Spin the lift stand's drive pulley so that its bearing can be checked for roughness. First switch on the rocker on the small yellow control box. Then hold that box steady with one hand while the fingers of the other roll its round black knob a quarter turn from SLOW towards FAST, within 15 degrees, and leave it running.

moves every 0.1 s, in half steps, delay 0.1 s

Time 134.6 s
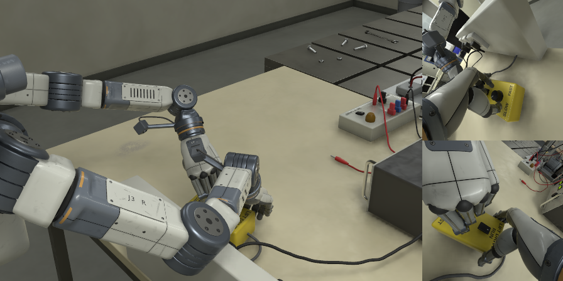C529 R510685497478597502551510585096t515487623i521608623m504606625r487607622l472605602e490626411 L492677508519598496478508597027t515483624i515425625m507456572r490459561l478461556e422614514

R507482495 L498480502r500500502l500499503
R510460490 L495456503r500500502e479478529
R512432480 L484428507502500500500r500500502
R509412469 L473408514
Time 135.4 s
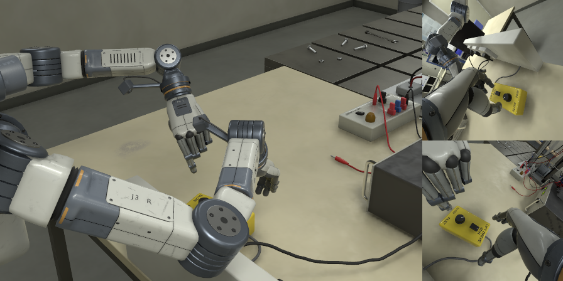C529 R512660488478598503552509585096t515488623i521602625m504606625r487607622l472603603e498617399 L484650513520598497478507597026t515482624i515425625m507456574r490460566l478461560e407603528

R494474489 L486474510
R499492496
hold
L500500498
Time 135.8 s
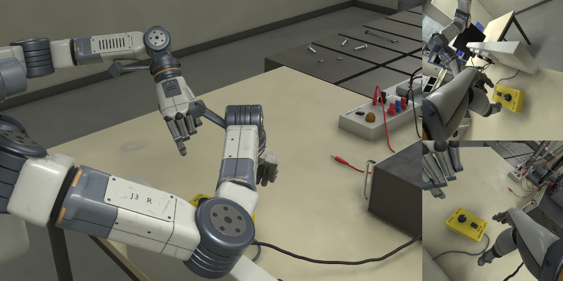C529 R511655486478597502552510585096t515488623i521602625m504606625r487607622l472603603e498615397 L481645514519598497478508597026t515482624i515425625m507456574r490460566l478461560e406601529

hold
hold
hold
hold
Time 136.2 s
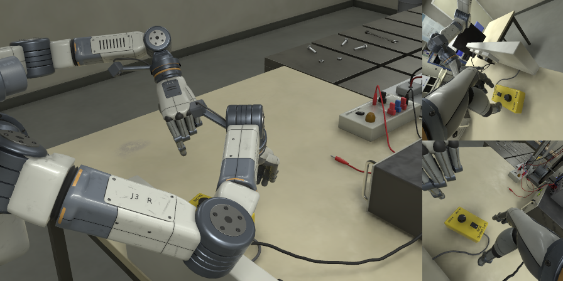C529 R511655486478597502552510585096t515488623i521602625m504606625r487607622l472603603e498615397 L481645514519598496478508597026t515482624i515425625m507456574r490460566l478461560e406601529

hold
hold
hold
hold
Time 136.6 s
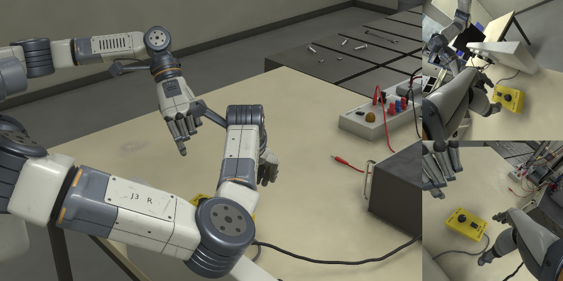C529 R511655486478597502552510585096t515488623i521602625m504606625r487607622l472603603e498615397 L481645514519598496478508597026t515482624i515425625m507456574r490460566l478461560e406601529

hold
hold
hold
hold
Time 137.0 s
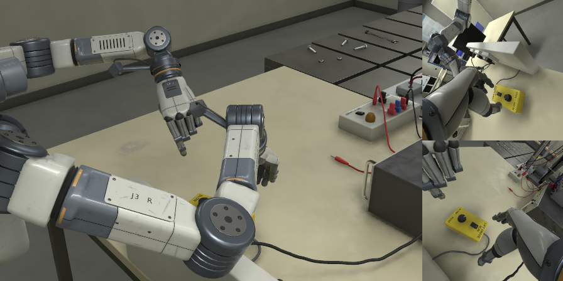C529 R511655486478597502552510585096t515488623i521602625m504606625r487607622l472603603e498615397 L481645514519598496478508597026t515482624i515425625m507456574r490460566l478461560e406601529

hold
hold
hold
hold
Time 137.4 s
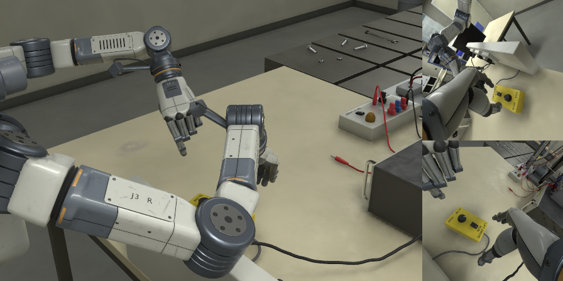C529 R511655486478597502552510585096t515488623i521602625m504606625r487607622l472603603e498615397 L481645514519598496478508597026t515482624i515425625m507456574r490460566l478461560e406601529

hold
hold
hold
hold
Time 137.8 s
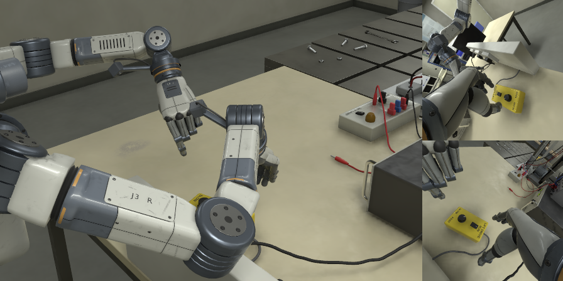C529 R511655486478597502552510585096t515488623i521602625m504606625r487607622l472603603e498615397 L481645514519598496478508597026t515482624i515425625m507456574r490460566l478461560e406601529

done
